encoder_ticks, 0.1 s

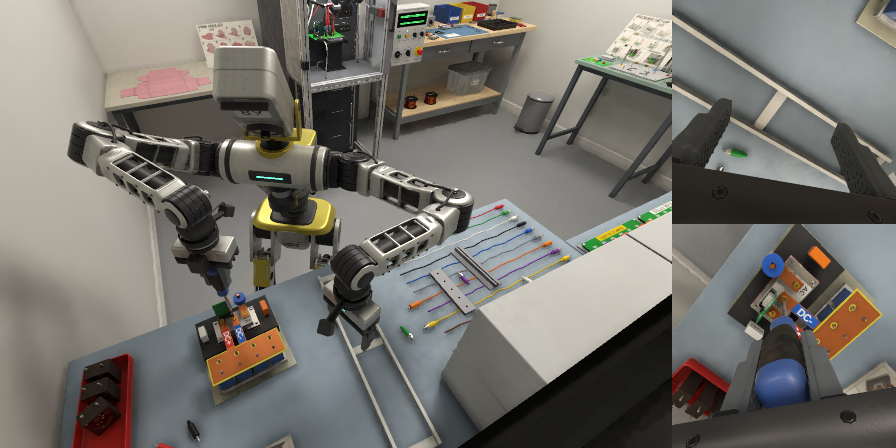R joints 127 17 -109 91 -55 84 66, 415 -32 236, 0 0 -100, -2 100 0, 29. L joints 105 54 -95 99 -80 96 7, 450 260 168, 0 0 -100, -62 -79 0, 86. Torso joints 391. Base. Camera 795 281 807, -72 -10 -69, -15 99 0
3493,2236,807,3085,1426,3000,2794,29,3245,2661,969,3176,1140,3137,2131,86,391,0,0,2048

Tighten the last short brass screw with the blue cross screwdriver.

3498,2236,811,3080,1430,3008,2792,0,3245,2662,969,3177,1140,3137,2131,86,391,0,0,2048
